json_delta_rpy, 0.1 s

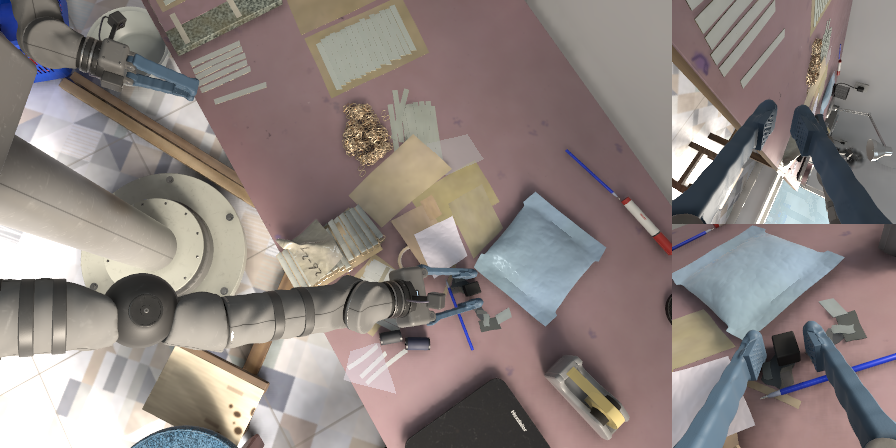R 840 2 765, 82 32 -47, 36 -93 -1, 38. L 238 261 810, 91 4 -41, 41 2 91, 15. Camera 615 -126 1750, -4 19 -98, 98 21 0

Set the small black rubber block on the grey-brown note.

{"right": {"grip": 0.11}}
